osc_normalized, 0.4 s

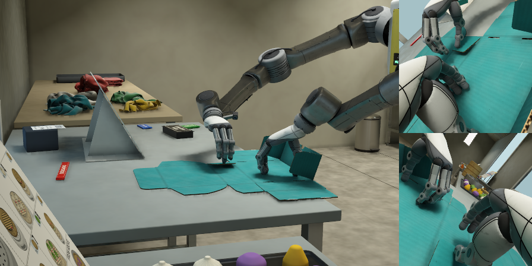R 713 -56 820, 4 42 -91, 9 90 42, 29, tips 16 31 132, 25 74 134, 6 79 135, -11 80 131. L 584 53 798, -1 -6 -100, -83 55 -3, 70, tips 11 -6 134, 25 -93 136, 6 -92 135, -11 -94 131. Base. Camera 1225 1448 1182, -27 -95 -18, -96 27 0

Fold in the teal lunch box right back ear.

[0.000, 0.000, 0.000, 0.000, 0.000, 0.000, 0.10, -0.002, -0.035, -0.002, 0.000, 0.000, 0.000, 0.000, 0.011, 0.004, 0.000, 0.000, 0.000, 0.000, 0.000, 0.000, 0.000, 0.000, 0.000, -0.30, 0.000, 0.000, 0.000, 0.000, 0.000, 0.000, 0.000, 0.000, 0.000, 0.000, 0.000, 0.000, 0.000, 0.000, 0.000]
